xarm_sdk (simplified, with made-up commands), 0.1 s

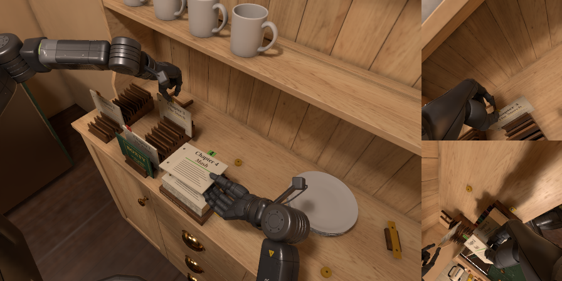R 480 -45 154, -12 99 6, 12 8 -99, 1, tips 16 37 124, 21 54 125, 4 52 125, -12 49 122, -28 50 110. L 568 247 192, 9 1 -100, -98 -16 -9, 5, tips 15 -33 124, 16 -61 125, 6 -44 74, -10 -40 66, -21 -39 59. Base. Camera 219 -300 726, 45 47 -76, 75 -66 3
right.set_servo_cartesian([480.0, -45.3, 154.2, -86.4, -7.2, 6.2])
right.set_gripper_position(5)
right.move_thumb(15.7, 37.4, 124.2)
right.move_index(21.0, 53.9, 125.3)
right.move_middle(4.1, 52.0, 124.8)
right.move_ring(-12.2, 49.2, 121.9)
right.move_little(-27.8, 50.4, 109.6)
left.set_servo_cartesian([568.4, 247.2, 191.6, -174.8, -0.1, -80.7])
left.set_gripper_position(43)
left.move_thumb(14.6, -32.7, 124.0)
left.move_index(15.6, -61.5, 125.2)
left.move_middle(6.0, -43.6, 74.1)
left.move_ring(-9.7, -40.0, 66.2)
left.move_little(-21.3, -39.4, 59.4)
base.move(0.0, 0.0, 0.0)

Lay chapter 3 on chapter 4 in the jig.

right.set_servo_cartesian([481.1, -44.9, 146.6, -84.8, -8.7, 5.5])
right.set_gripper_position(0)
right.move_thumb(16.2, 50.8, 119.5)
right.move_index(20.6, 45.6, 122.1)
right.move_middle(4.4, 49.1, 123.7)
right.move_ring(-12.0, 47.9, 121.4)
left.set_servo_cartesian([569.3, 246.6, 176.4, -174.8, -0.2, -80.8])
left.set_gripper_position(44)
left.move_thumb(14.6, -32.9, 124.0)
left.move_index(15.4, -61.4, 125.2)
left.move_middle(5.8, -43.7, 73.8)
left.move_ring(-9.8, -40.0, 65.7)
left.move_little(-21.1, -39.5, 59.5)
base.move(0.0, 0.1, 0.0)
